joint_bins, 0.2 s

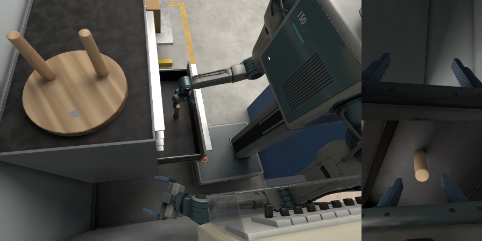R joints -12 3 90 3 -73 57, 366 -265 219, 7 0 -100, 83 55 6, 69. L joints -3 15 108 36 -55 -25, 577 250 483, 73 -35 -59, 43 90 0, 110. Torso joints 828. Camera 548 277 1251, -15 -38 -91, -98 16 10

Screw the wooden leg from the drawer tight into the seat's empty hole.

131 128 123 127 126 127 159 128 128 128 128 128 128 255 128
